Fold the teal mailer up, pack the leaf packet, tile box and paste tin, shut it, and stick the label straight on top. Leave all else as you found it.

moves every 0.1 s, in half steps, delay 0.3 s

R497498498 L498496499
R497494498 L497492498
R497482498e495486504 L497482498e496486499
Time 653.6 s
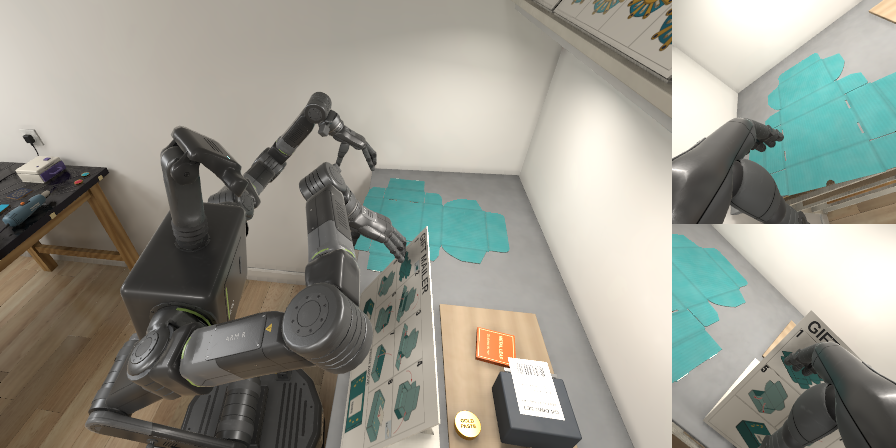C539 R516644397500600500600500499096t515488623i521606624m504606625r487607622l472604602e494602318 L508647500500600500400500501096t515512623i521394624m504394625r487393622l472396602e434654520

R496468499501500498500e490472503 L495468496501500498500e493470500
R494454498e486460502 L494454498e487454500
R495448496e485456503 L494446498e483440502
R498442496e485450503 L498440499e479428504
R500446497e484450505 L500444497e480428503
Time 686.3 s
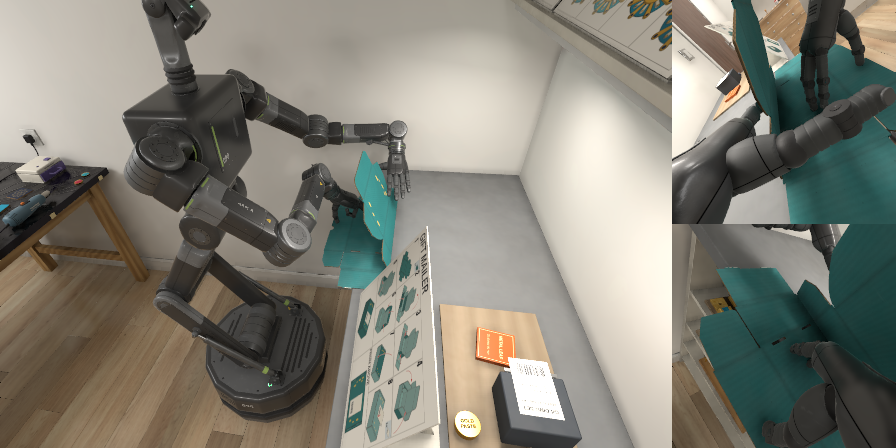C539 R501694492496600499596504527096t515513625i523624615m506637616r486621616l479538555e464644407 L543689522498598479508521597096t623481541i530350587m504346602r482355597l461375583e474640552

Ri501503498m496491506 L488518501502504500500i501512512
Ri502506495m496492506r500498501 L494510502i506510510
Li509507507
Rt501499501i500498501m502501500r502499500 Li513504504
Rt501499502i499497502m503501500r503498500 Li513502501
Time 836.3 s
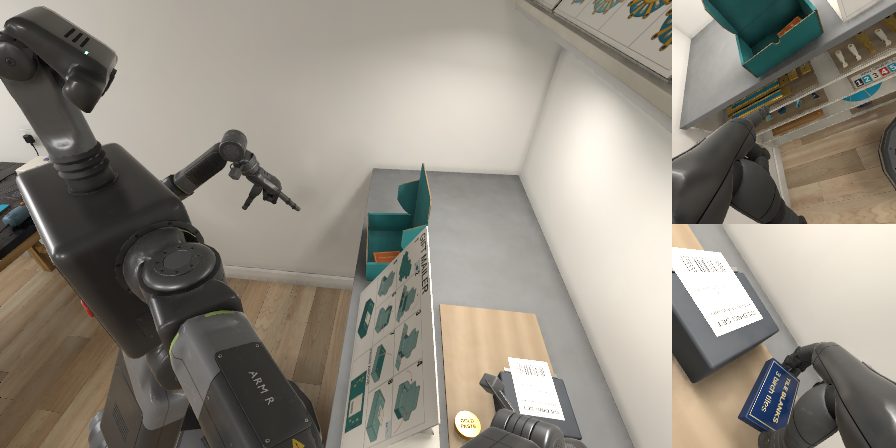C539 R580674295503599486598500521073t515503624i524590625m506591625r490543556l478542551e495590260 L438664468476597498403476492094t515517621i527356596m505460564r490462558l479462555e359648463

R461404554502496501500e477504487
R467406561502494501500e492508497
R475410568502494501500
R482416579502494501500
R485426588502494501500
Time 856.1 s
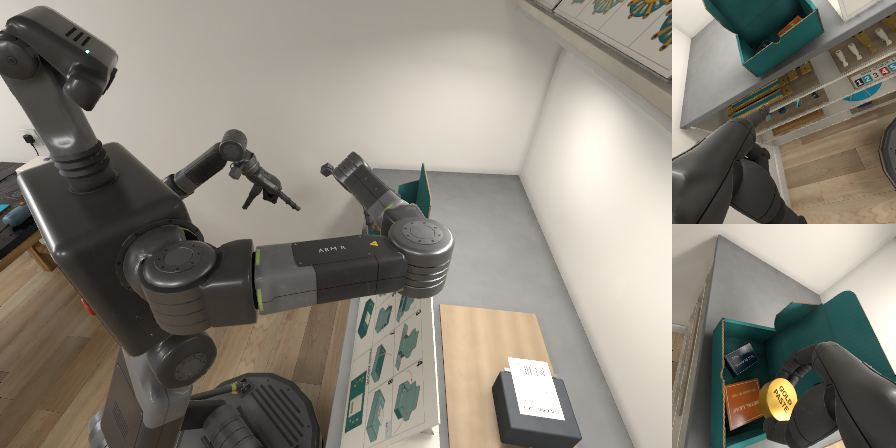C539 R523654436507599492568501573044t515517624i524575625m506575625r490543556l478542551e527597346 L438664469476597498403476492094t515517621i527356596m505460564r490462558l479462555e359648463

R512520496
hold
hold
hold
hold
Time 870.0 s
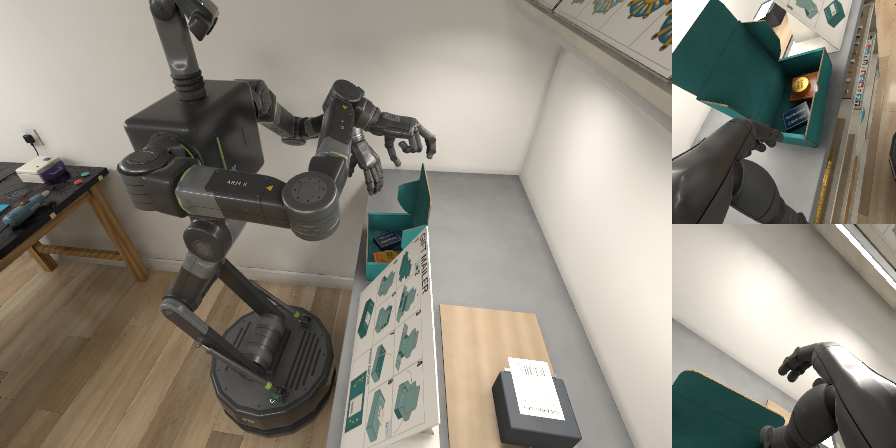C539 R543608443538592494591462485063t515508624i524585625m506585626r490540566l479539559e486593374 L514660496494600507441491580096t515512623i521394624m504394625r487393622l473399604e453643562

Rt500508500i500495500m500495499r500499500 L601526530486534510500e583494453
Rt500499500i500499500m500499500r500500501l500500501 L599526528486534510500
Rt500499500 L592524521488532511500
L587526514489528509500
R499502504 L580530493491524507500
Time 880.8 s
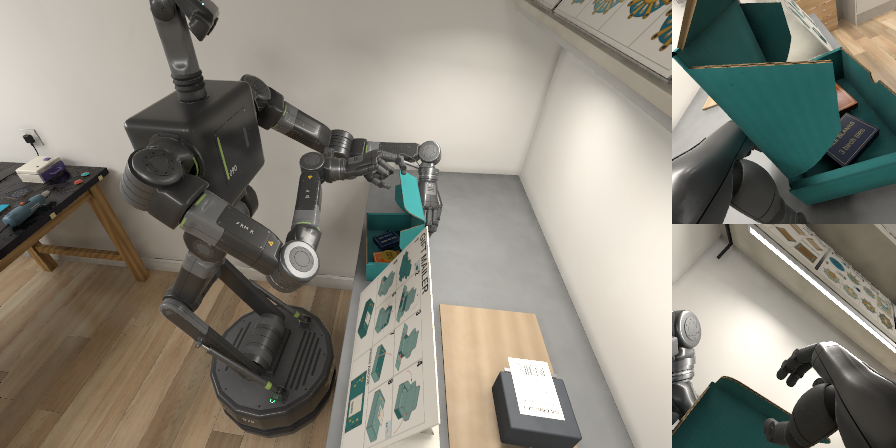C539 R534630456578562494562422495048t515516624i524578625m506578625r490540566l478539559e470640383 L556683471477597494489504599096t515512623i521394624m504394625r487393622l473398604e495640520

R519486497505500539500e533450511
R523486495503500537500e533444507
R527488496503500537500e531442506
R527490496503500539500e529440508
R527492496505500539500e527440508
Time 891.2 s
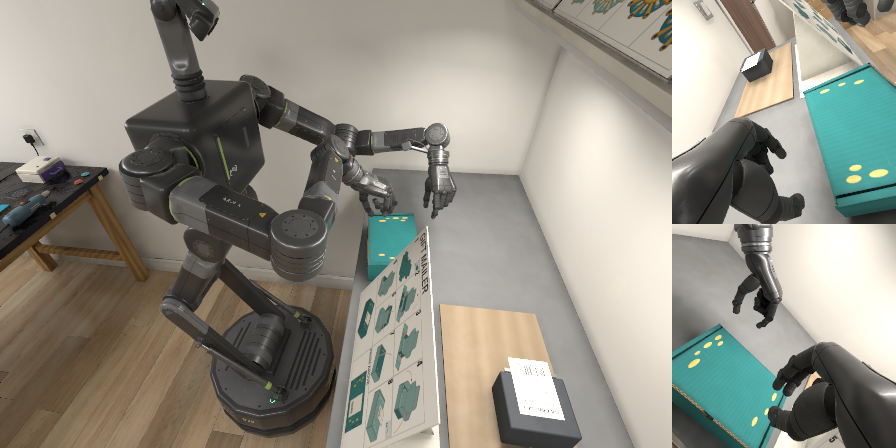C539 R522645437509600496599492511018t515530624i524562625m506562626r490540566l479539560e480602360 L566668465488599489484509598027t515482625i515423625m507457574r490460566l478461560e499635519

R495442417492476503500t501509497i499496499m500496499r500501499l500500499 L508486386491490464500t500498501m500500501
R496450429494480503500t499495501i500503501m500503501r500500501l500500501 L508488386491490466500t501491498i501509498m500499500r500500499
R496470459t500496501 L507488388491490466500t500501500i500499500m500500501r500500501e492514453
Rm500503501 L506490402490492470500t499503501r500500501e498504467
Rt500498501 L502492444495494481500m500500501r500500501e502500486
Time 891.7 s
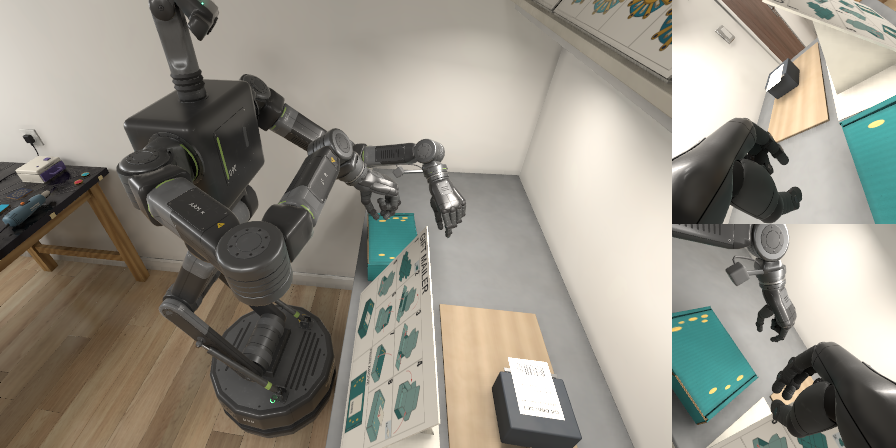C539 R521631416508599491595496532003t516539622i523557624m506557624r490541565l479539559e467592340 L570664436518597482480521596017t515476624i515431625m506457574r490460566l479461559e496641509

Li499498501
hold
hold
hold
hold
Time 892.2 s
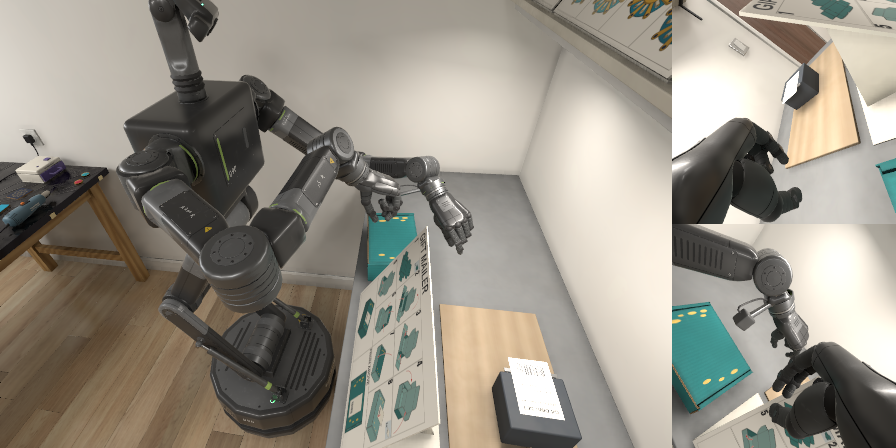C539 R521629412507599490594497535012t515533624i523560625m506560625r490540566l478539560e464590336 L572663420535591480479529593018t515477625i515430625m506457575r490460566l479461559e495642502

L500500502
hold
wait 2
L497496504
hold
L499498506 B500500498
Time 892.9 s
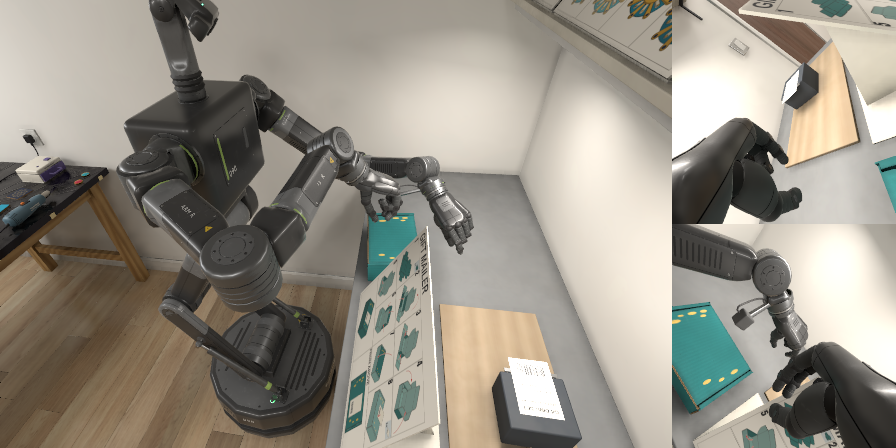C539 R521629412507599490594497535012t515533624i523560625m506560625r490540566l478539560e464590336 L572663420535591480479529593018t515477625i515430626m506457575r490460566l479461559e495643502

L501498508 B500500497
L500498512500498500500 B500500496
L500498514 B500499495
L500498516500498500500 B501499494
L500498516500496500500 B501500493
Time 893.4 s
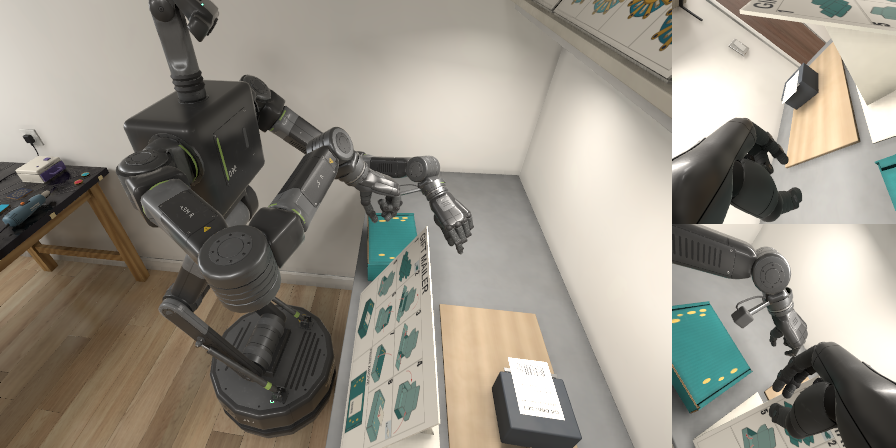C539 R521629412507599490594497534012t515533624i523560625m506560625r490540566l478539560e463590336 L572663421535591480479529594018t515477625i515430626m506457575r490460566l479461559e495643502

L500498518 B500500492
L501498524498496500500 B500499491
L501496528498496500500 B501499490
L501498526500494500500 B501500489
L503498528 B500500488
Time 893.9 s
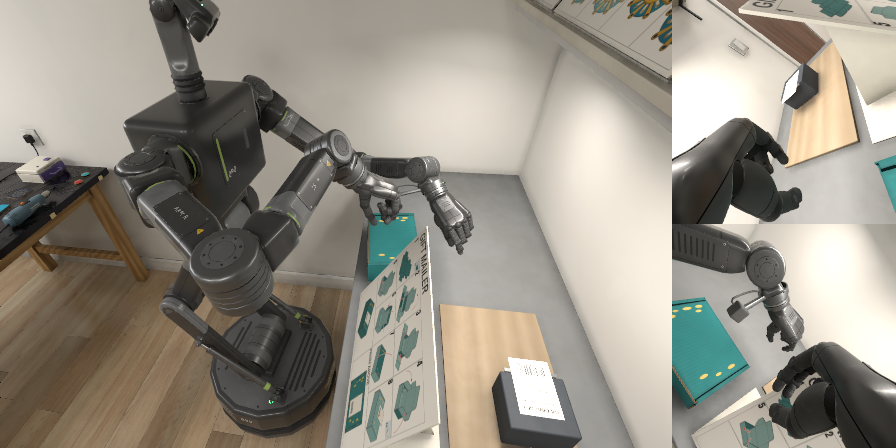C539 R520629408507599490595497531012t515533624i523560625m506560625r490540566l478539560e460590334 L572663420535591479479529593018t515477625i515430626m506457575r490460566l479461559e496644503

L503498532500494500500 B500499488
L501498536500494500500 B501499487
L502498534500494500500 B501499486
R500498500500498500500 L504498538500494500500 B501499484
L504498540500494500500 B501499484
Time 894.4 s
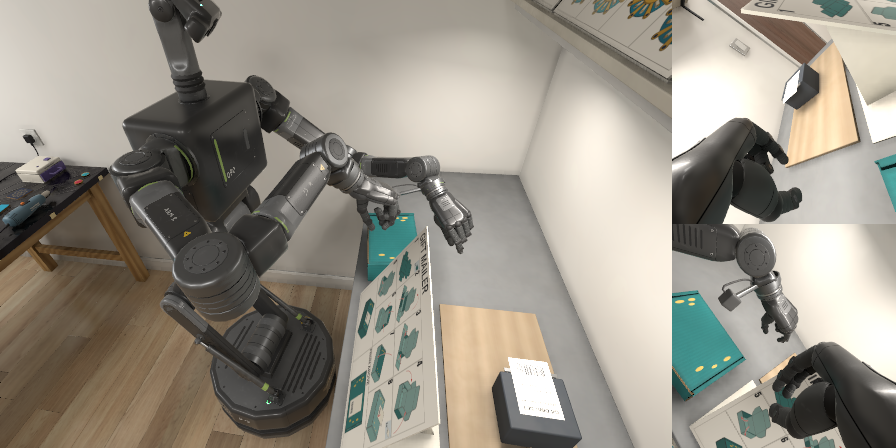C539 R518629404507599490596497527012t515533624i523560625m506560625r490540566l478539560e456590332 L572663421535591479479529593018t515477625i515430626m506457575r490460566l479461559e497645504

L505498542500492500500 B501499483
L503498544500492500500 B501499483
L504498546500492500500 B501499482
L504496548500492500500 B501499481
L505498550500492500500 B501499480
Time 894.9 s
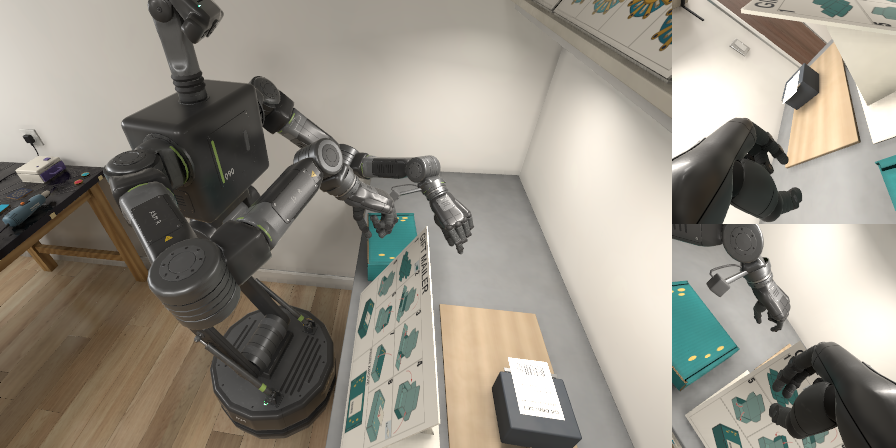C539 R516629397506599489597497522012t515533624i523560625m506560625r490540566l478539560e449590329 L572663420535591479479529593018t515477625i515430626m506457575r490460566l479461559e499646506

L504498550500490500500 B501499479
L505498552502490500500 B501499479
L506498554502490500500 B501499478
L505498556500490500500 B501498478
L506498556500490500500 B502498478
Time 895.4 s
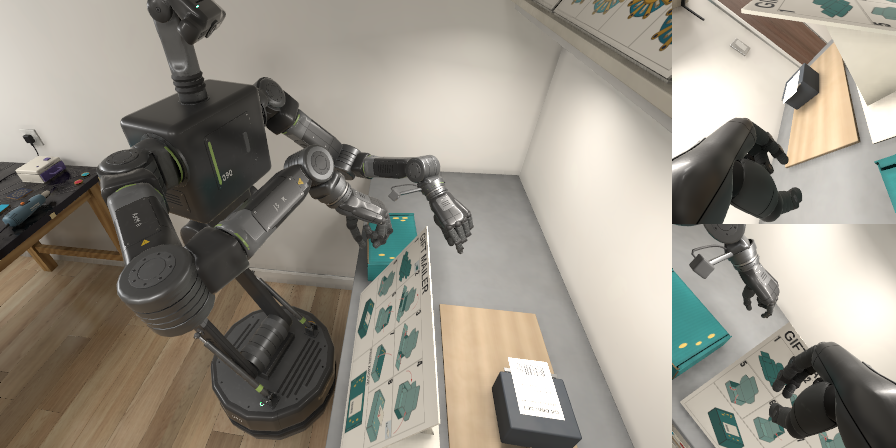C539 R512629389505599489599497515012t515533624i523560625m506560625r490540566l478539560e441590327 L572663421535591479479529593018t515477625i515430626m506457575r490460566l479461559e501647508

L505496556500490500500 B502499478
L505498556500490500500 B501499477
L505500560500490500500 B501499476
L504498560500490500500 B501498476
R496498501 L505496560500490500500 B501498476
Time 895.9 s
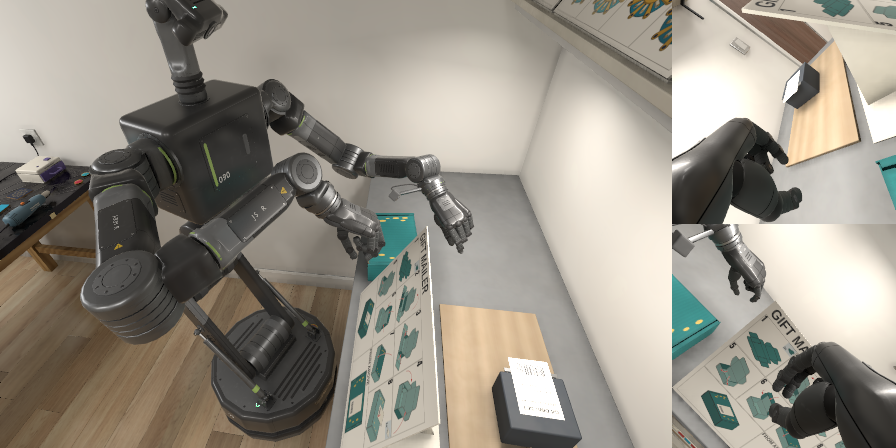C539 R507629380504599489600497507012t515533624i523560625m506560625r490540566l478539560e431590324 L572663421535591480479529593018t515477625i515430626m506457575r490460566l479461559e504647510

L506498560500490500500 B501498475
L505498560500490500500e481500541 B502499475
L505498563500488500500 B502499475
L506498562500488500500 B501499475
L505498561500490500500 B501498475
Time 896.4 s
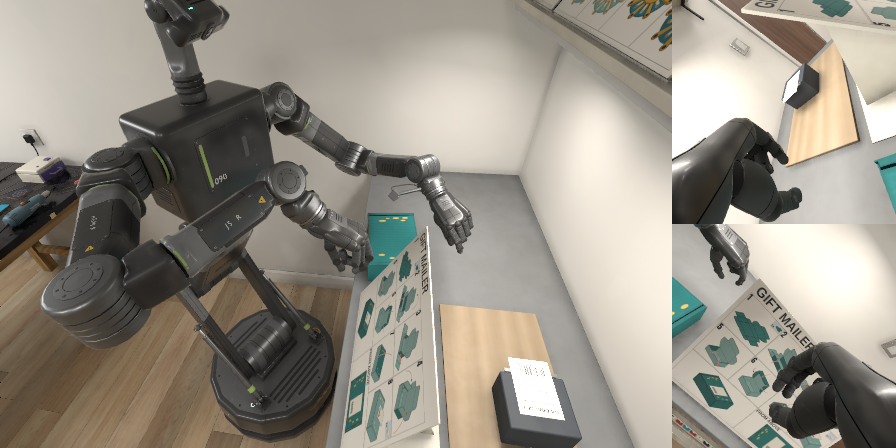C539 R500629372503599488600497497012t515533624i523560625m506560625r490540566l478539560e419590323 L572663421535591479479529593018t515477625i515430626m506457575r490460566l479461559e507647512

L505496563502490499500 B501498475
L504498562502490499500 B501499475
L504498560500488500500 B501499475
L506498562500488500500 B502499475
L505498561500490500500 B502498476
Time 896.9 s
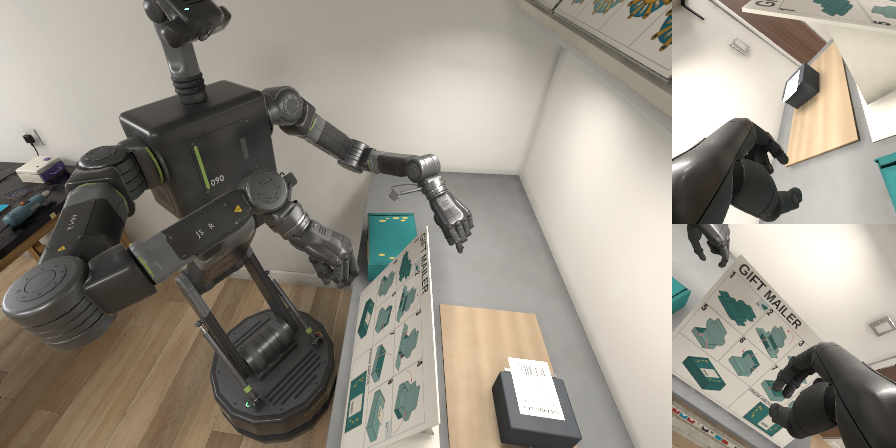C539 R493629363502599488599497488012t515533624i523560625m506560625r490540566l478539560e408590322 L572663421535592479479529593018t515477625i515430626m506457575r490460566l479461559e509646515

L506498562500490500500 B502498475
L504498559500490500500 B501498475
L505496557502490499500 B501499476
L505498560502488499500 B501499476
L505498558500488500500 B501499477
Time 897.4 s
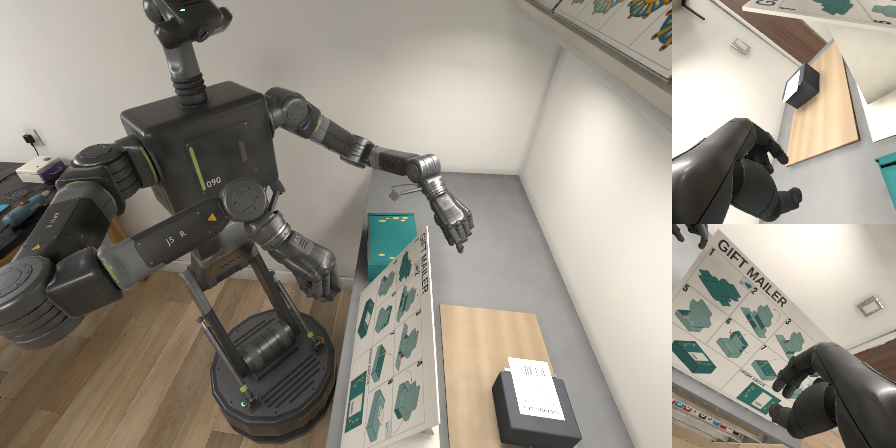C539 R485629354501599488597497477012t515533624i523560625m506560625r490540566l478539560e394590323 L572663421534591479479530593018t515477625i515430626m506457575r490460566l479461559e511642517

L505500556500490500500 B501499477
L505496554500492500500 B501499477
L503496554500490500500 B502498478
L504498554500490500500 B502498478
L503498550502490499500 B501499479
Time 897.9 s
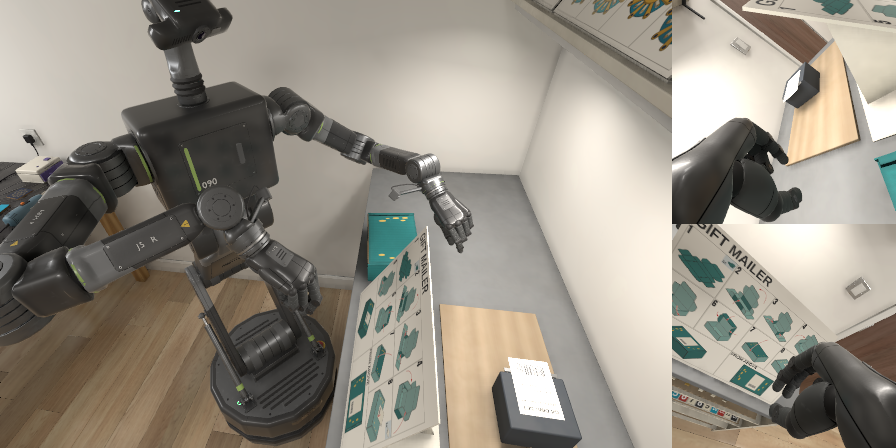C539 R477629349500599488595497470012t515533624i523560625m506560625r490540566l478539560e385590324 L572663422535591479479529593018t515477625i515430626m506457575r490460566l479461559e511640519

L505498549502492499500 B501499479
L505498550500492500500 B501499480
L504498548500492500500 B501499481
L503498545500492500500 B501499482
L503498545502492499500 B501499482
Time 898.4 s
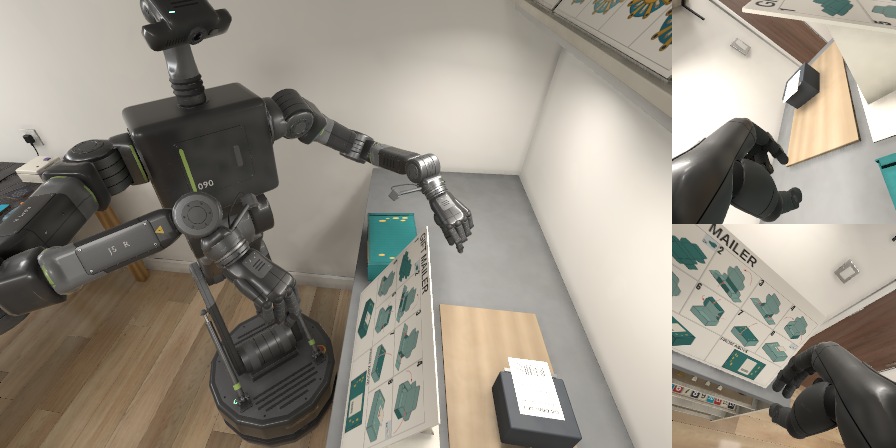C539 R469629343499599488592497462012t515533624i523560625m506560625r490540566l478539560e375590326 L572663421535591479479530593018t515477625i515430626m506457575r490460566l479461559e511639518

L503500540503492500500 B501499483
L504500540501492502500 B501499483
L503498536500492500500 B501499485
L504496536500494500500 B501499485
L503498534500494500500 B500499486
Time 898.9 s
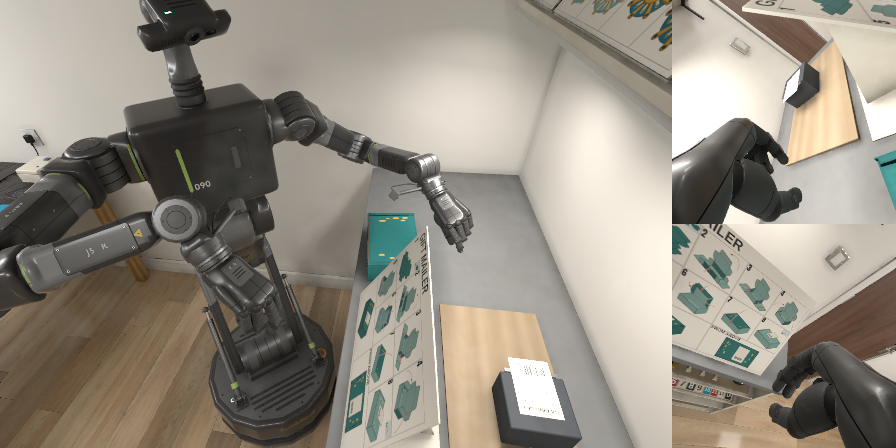C539 R462629340498599488590497456012t515533624i523560625m506560625r490540566l478539560e367590329 L572663422535591480479529593018t515477625i515430626m506457575r490460566l479461559e509638517

L503498531500494500500 B500499487
L502498530500494500500 B501499488
L503498527501496499500 B501499489
L502500523501496499500 B501500489
L501498521500496500500 B500500491
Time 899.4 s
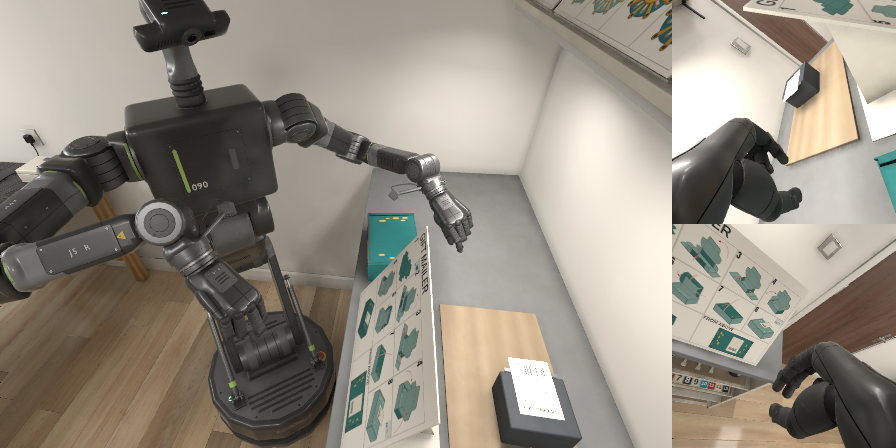C539 R456629337497599488587497451012t515533624i523560625m506560625r490540566l478539560e361590331 L572663422535591479478530593018t515477625i515430626m506457575r490460566l479461559e507638516

L502498520500496500500 B500500492
L501496518500496500500 B500499493
L500498514 B501499493
L498498510500498500500 B501500494
L500498508 B500500495
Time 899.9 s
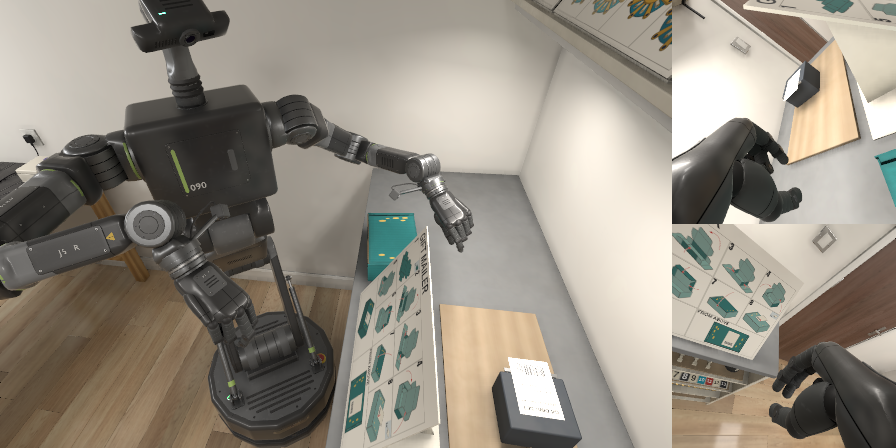C539 R453629335497599488585497448012t515533624i523560625m506560625r490540566l478539560e357590333 L573663422535591479478529593018t515477625i515430626m506457575r490460566l479461559e506638515

L501498507500498500500 B500500497
L500498506 B500500498
hold
L497498500
hold
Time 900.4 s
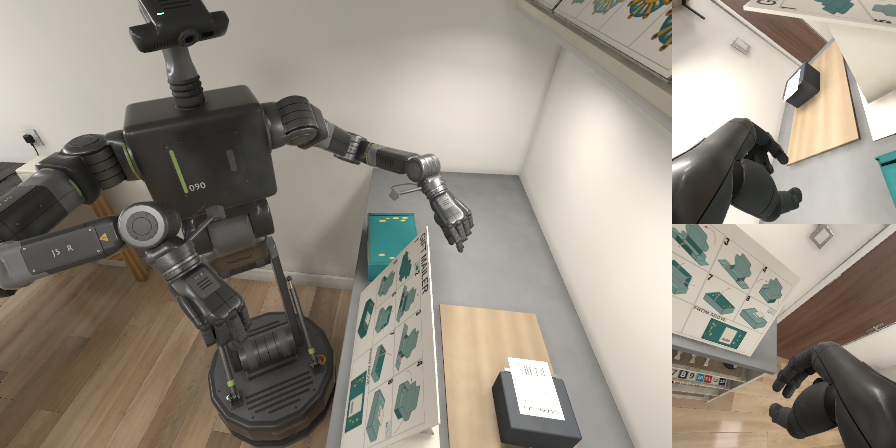C539 R451629334496599488584497446012t515533624i523560625m506560625r490540566l478539560e355590334 L573663422535591479478529593018t515477625i515430626m506457575r490460566l479461559e505638515

hold
hold
L511506463487506499500
L524512428473514499500
L532516408466518497500
L533516406465518496500
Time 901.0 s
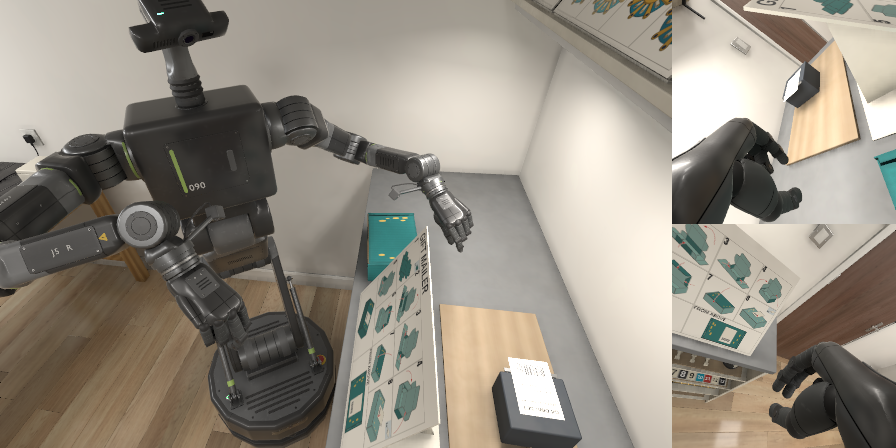C539 R450629334496599488584497446012t515533624i523560625m506560625r490540566l478539560e354590334 L572663422535591479478529593018t515477625i515430626m506457575r490460566l479461559e505638515

L532518408465518496500e522552418
L531518409465518496500
L531518406463518497500
L532516405463518497500
L531518406466516497500
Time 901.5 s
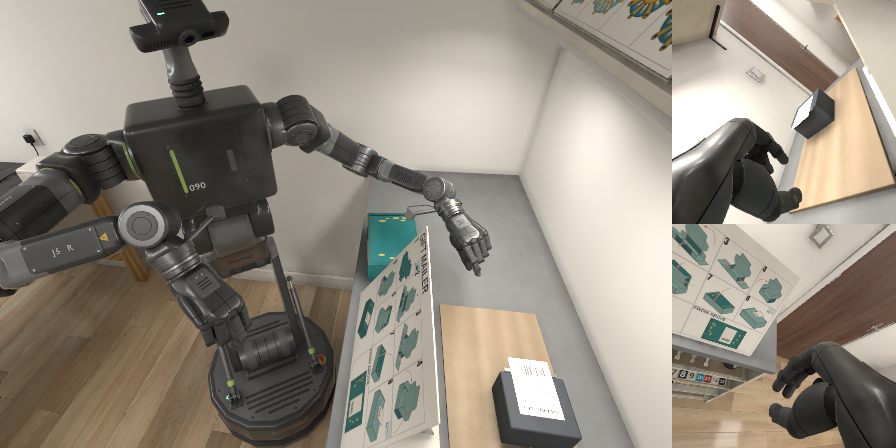C539 R451629334496599488584497446012t515533624i523560625m506560625r490540566l478539560e354590334 L580667401532582452492553584018t515477625i515430626m506457575r490460566l479461559e513645501

L528518406467516496500
L524516411473512496500
L516514418482508496500
L511512424490504499500
L504510434
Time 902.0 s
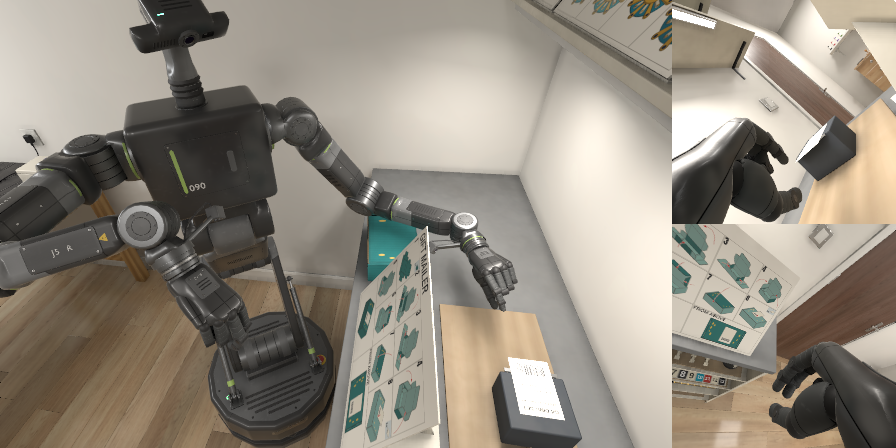C539 R450629334496599488584497446012t515533624i523560625m506560625r490540566l478539560e354590334 L588671376523562425505577564018t515477625i515430626m506457575r490460566l479461559e516657468

L501504459
L499500487501500499500
hold
hold
hold
